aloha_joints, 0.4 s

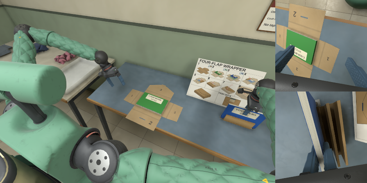R joints 120 78 -123 83 -84 86 -85, 714 -777 124, 0 0 -100, 100 -3 0, 11. L joints 121 45 -115 132 113 -47 73, 546 29 199, -2 -47 -88, 5 88 -47, 110. Torso joints 562. Base. Camera -29 -444 830, 63 35 -70, 45 -89 -4
[2.117, 0.785, -2.002, 2.308, 1.970, -0.826, 1.283, 1.00, 2.090, 1.360, -2.153, 1.451, -1.460, 1.501, -1.486, 0.10, 0.562, 0.000, 0.000, 0.000]

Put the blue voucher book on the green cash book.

[2.118, 0.786, -2.002, 2.309, 1.970, -0.826, 1.283, 1.00, 2.126, 1.359, -2.112, 1.446, -1.463, 1.579, -1.483, 0.00, 0.563, 0.000, 0.000, 0.000]
